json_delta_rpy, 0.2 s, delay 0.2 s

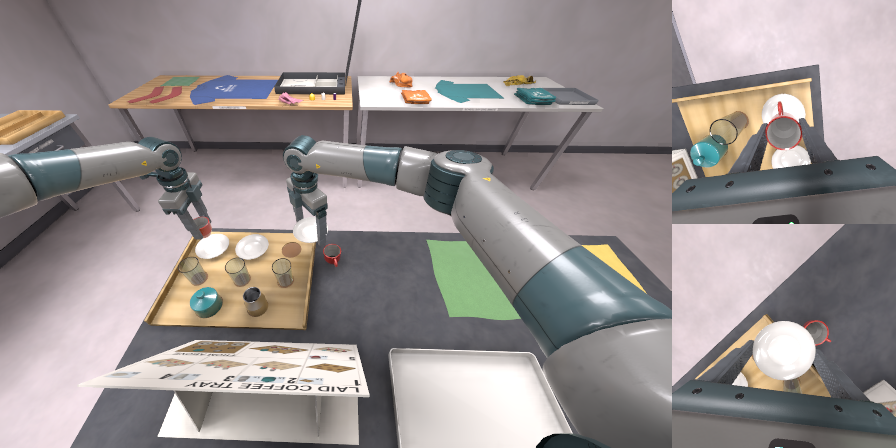R 672 44 117, 0 0 -100, -81 -59 0, 108. L 701 386 113, 0 0 -100, 100 -8 0, 56. Base. Camera 148 -11 681, 69 -3 -72, -5 -100 0

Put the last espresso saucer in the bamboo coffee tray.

{"right": {"position": {"x": 1.3, "y": 11.4, "z": -28.5}, "rotation": {"roll": 0.0, "pitch": -0.2, "yaw": -0.1}, "grip": 0.80}, "left": {"position": {"x": 0.0, "y": 0.4, "z": -0.1}, "grip": 0.40}}
